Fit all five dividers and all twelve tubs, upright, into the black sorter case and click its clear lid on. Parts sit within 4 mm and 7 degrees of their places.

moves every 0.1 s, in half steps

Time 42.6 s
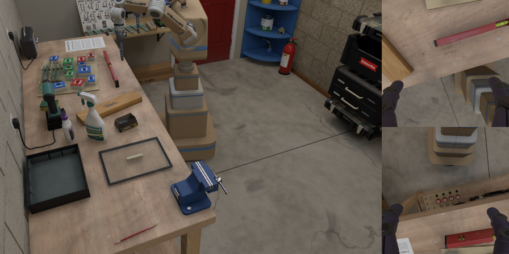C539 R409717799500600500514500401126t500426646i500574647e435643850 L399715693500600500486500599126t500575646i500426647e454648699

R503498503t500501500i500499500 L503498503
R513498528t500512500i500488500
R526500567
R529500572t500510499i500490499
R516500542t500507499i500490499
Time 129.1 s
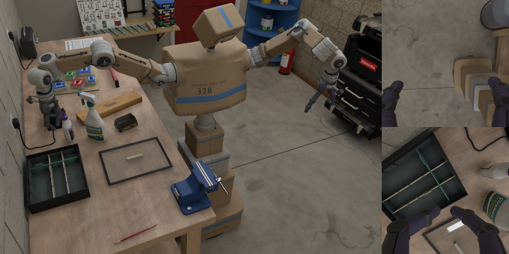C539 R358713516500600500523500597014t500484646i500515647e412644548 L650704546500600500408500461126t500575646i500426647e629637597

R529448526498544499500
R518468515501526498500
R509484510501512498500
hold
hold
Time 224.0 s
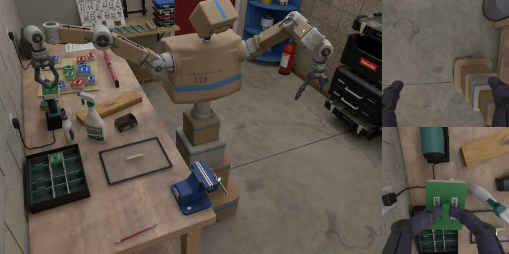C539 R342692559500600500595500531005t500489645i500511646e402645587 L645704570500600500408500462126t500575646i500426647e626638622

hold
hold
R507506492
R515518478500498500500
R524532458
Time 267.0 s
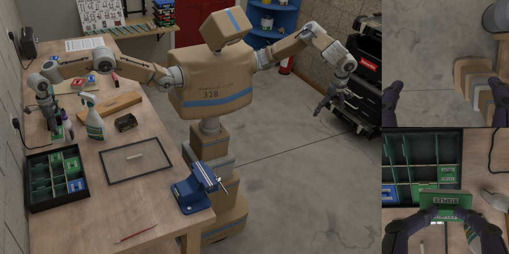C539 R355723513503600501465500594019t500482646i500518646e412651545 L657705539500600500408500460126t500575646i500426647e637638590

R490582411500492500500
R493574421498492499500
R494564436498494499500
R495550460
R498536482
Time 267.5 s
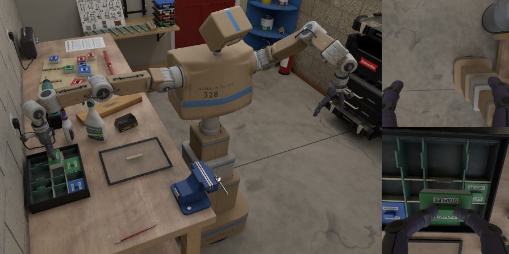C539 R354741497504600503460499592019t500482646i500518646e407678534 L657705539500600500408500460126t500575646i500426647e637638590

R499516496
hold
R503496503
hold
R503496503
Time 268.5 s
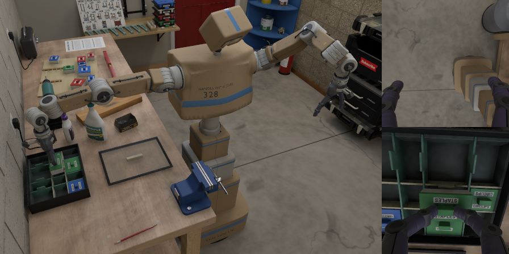C539 R354748496503600501460500591019t500482646i500518646e407681534 L657705539500600500408500460126t500575646i500426647e637638590

R503538503
R503538503
R503532503
R502522505
R502510505
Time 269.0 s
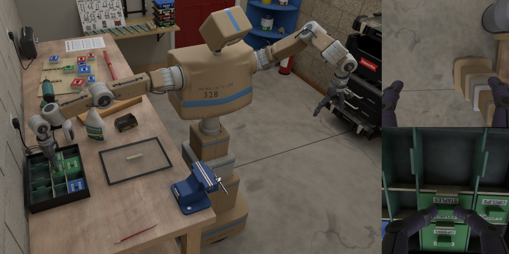C539 R354758496503600501460500591019t500482646i500518646e407686533 L657705539500600500408500460126t500575646i500426647e637638590

R502502505
hold
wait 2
Rt500512495i500482493
Rt500499500i500499500
Rt500498500i500502500
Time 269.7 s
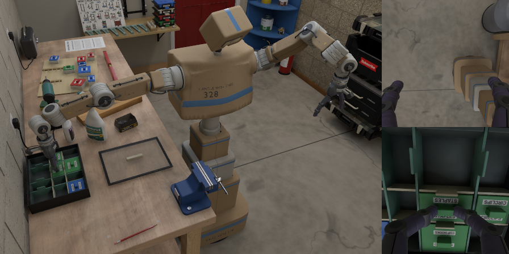C539 R354758496503600501460500591022t500480646i500519646e407686533 L657705539500600500408500460126t500575646i500426647e637638590

Rt500497500i500504500
hold
Rt500498500
R503492503t500498500
R503478503i500502501
R503456503
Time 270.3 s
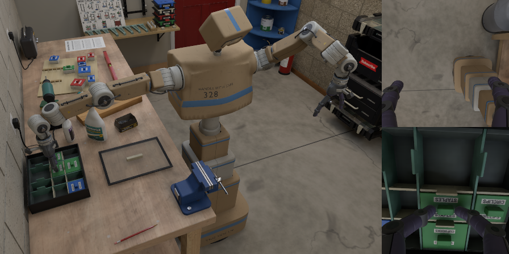C539 R353756496503600501460500591028t500477645i500522646e407686533 L657705539500600500408500460126t500575646i500426647e637638590

R503434503
R504414506t500499500i500501500e501466503
R504396506t500499501
R505390508
R506392513e507458498
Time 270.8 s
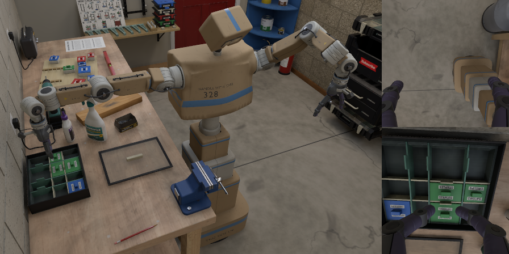C539 R353733496503600500460501591031t500476646i500523646e407678534 L657705539500600500408500460126t500575646i500426647e637638590

R509406522502502501500e510436508
R513422535501504503500e511414523
R512438543499506502500e512416530
R512456538
R507472526500502500500
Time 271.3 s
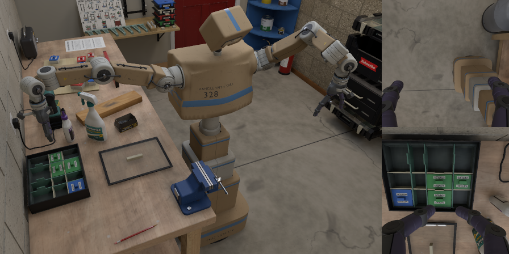C539 R355717503502600500462501593031t500476646i500523646e409660540 L657705539500600500408500460126t500575646i500426647e637638590

R504488512502502501500
hold
hold
hold
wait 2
R504496501
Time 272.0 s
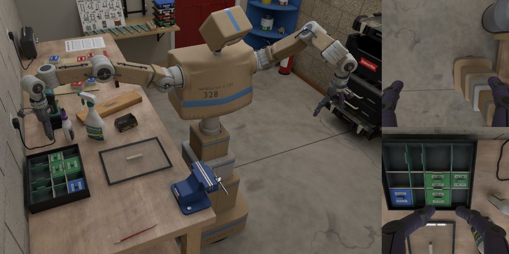C539 R355716504502600500463500593031t500476646i500523646e410658540 L657705539500600500408500460126t500575646i500426647e637638590

hold
R503496503
hold
hold
hold
B497501500
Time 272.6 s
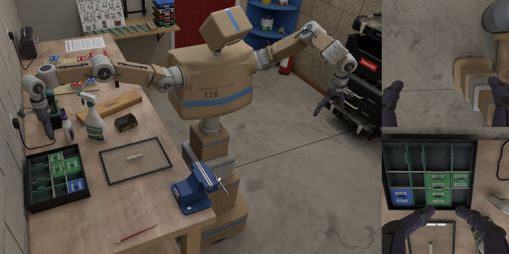C539 R355716504502600500463500593031t500476646i500523646e410658540 L657705539500600500408500460126t500575646i500426647e637638590

B492502500
B486504500
B481505500
B475507500
B469509500
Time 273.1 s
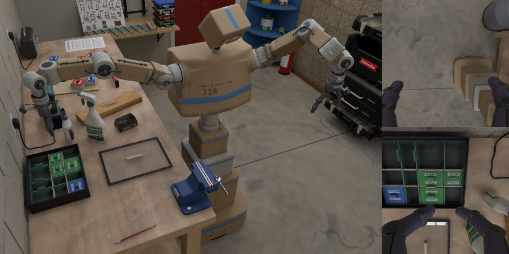C539 R354716511502600500463500593031t500476646i500523646e409658548 L656704547500600500408500460126t500575646i500426647e636637598

B462510500
B457511500
B454513499
B448515499
B445515500
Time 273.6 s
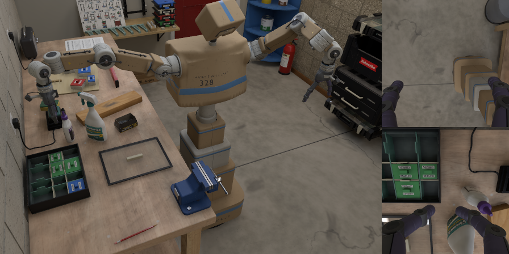C539 R351716535502600501463500593031t500476646i500523646e406658571 L653704569500600500408500460126t500575646i500426647e633638621

B440516500
B436518499
B433519499
B431519500
B427520500
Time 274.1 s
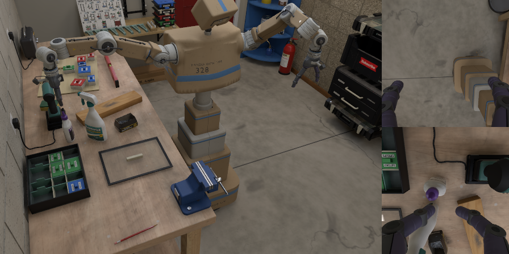C539 R346716568502600501464500593031t500476646i500523646e401658605 L648705602500600500408500460126t500575646i500426647e628638654

B426520500
B425520499
B423521499
B423521500
B425521500
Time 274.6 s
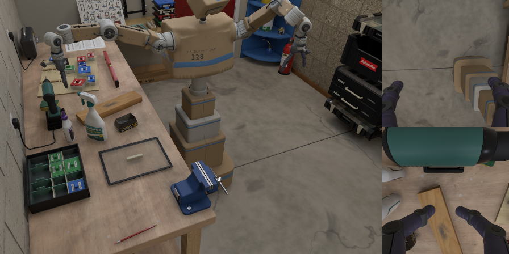C539 R340716608502600500464500593031t500476646i500523646e395658644 L642704642500600500408500460126t500575646i500426647e622638693

B425521499
B425521499
B428520500
B429519500
B432518500
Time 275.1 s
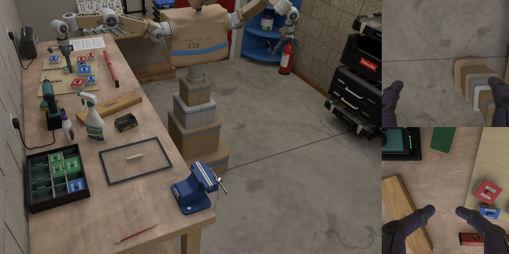C539 R334716647502600500464500593031t500476646i500523646e389658682 L637704680500600500408500460126t500575646i500426647e616638731

B434518499
B438518499
B442516500
B447514500
B452513500
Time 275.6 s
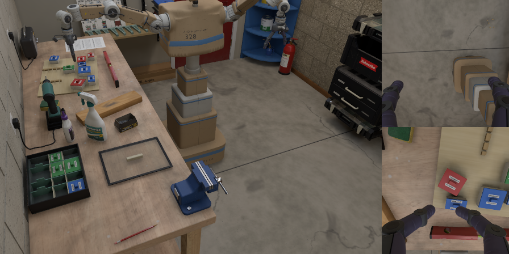C539 R330716679502600500464500593031t500476646i500523646e385658715 L632705712500600500408500460126t500575646i500426647e612638763

B456513500
B461511500
B466509499
B471508499
B477507500
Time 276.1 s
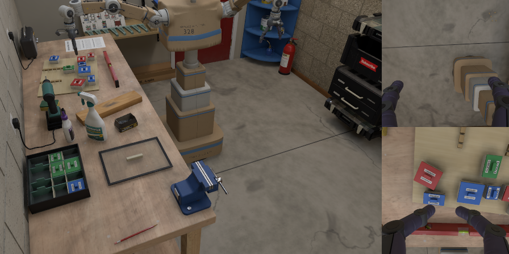C539 R327716699502600500464500593031t500476646i500523646e382658735 L629705732500600500408500461126t500575646i500426647e609638782

B483505500
B489503500
hold
hold
hold
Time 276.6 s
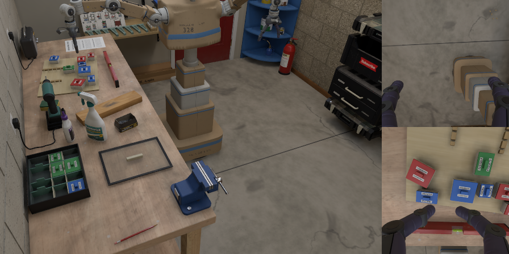C539 R326716704502600500464500593031t500476646i500523646e381658740 L628705737500600500408500461126t500575646i500426647e608638788

hold
hold
R498506516
R496518528
R492534544500502500500
